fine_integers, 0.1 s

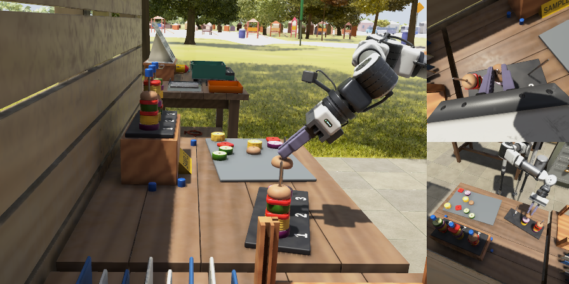R 908 6 153, 61 -36 -71, -51 -86 0, 17. Base. Camera 1359 780 403, -34 -90 -26, -94 34 3
90788,601,15270,26313,-7185,10884,1662,0,0,0

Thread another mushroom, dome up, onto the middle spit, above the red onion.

90901,509,12273,26340,-7173,10820,1662,-7,10,0
